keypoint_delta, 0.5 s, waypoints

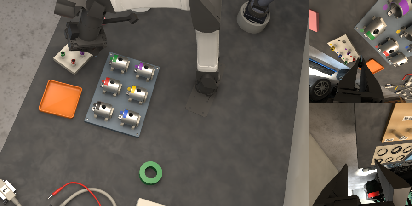R 289 1078 1333, -42 91 -4, -7 -8 -99, 75. L -10 1112 684, -19 98 -8, 33 -2 -94, 11. Camera 1205, 13 89 43, 99 -14 0

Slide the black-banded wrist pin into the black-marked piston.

L519493381504503529528502512
